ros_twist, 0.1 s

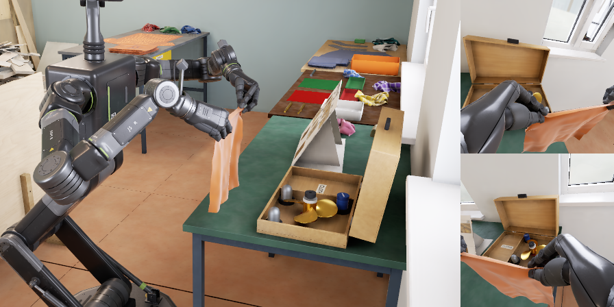R 462 -165 1113, 2 71 -71, 100 -3 -1, 0, tips 16 39 126, 25 51 126, 6 49 125, -10 41 62, -21 40 57. L 467 59 1118, -2 -76 -65, -100 2 0, 0, tips 14 -43 126, 26 -49 125, 4 -53 126, -10 -43 56, -22 -42 51. Base. Camera 818 -1443 1556, -23 90 -36, 97 25 2

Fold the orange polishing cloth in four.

right_twist: {linear: {x: -0.004, y: -0.011, z: 0.001}, angular: {x: 0.00, y: 0.00, z: 0.00}}
right_gripper: {position: 0.000}
right_thumb: {thumb_x: 0.000, thumb_y: 0.000, thumb_z: 0.000}
right_index: {index_x: 0.000, index_y: 0.000, index_z: 0.000}
right_middle: {middle_x: 0.000, middle_y: 0.000, middle_z: 0.000}
right_ring: {ring_x: 0.000, ring_y: 0.000, ring_z: 0.000}
right_little: {little_x: 0.000, little_y: 0.000, little_z: 0.000}
left_twist: {linear: {x: -0.006, y: -0.002, z: -0.005}, angular: {x: 0.00, y: 0.00, z: -0.04}}
left_gripper: {position: 0.000}
left_thumb: {thumb_x: 0.000, thumb_y: 0.000, thumb_z: 0.000}
left_index: {index_x: 0.000, index_y: 0.000, index_z: 0.000}
left_middle: {middle_x: 0.000, middle_y: 0.000, middle_z: 0.000}
left_ring: {ring_x: 0.000, ring_y: 0.000, ring_z: 0.000}
left_little: {little_x: 0.000, little_y: 0.000, little_z: 0.000}
cmd_vel: {linear: {x: 0.000, y: 0.000}, angular: {z: 0.00}}
